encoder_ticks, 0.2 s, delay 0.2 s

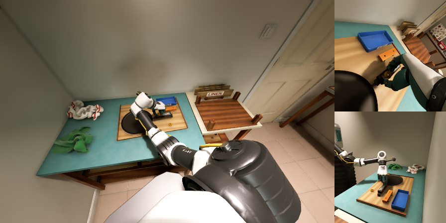R joints 32 1 68 -36 -97 85, 529 -345 876, 1 1 -100, 0 -100 -1, 32, tips 15 23 125, 24 70 126, 7 71 125, -10 40 66, -21 39 59. Torso joints 391. Base. Head -38 47. Camera 61 -52 1493, 53 -42 -74, -62 -79 1
2417,2062,2818,1642,948,3010,32,15,23,125,24,70,126,7,71,125,-10,40,66,-21,39,59,391,0,0,2048,1613,2580

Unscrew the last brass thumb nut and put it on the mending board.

2609,2069,2487,1725,798,3471,25,15,26,124,24,68,126,6,71,125,-9,40,66,-21,39,60,391,0,0,2048,1615,2580
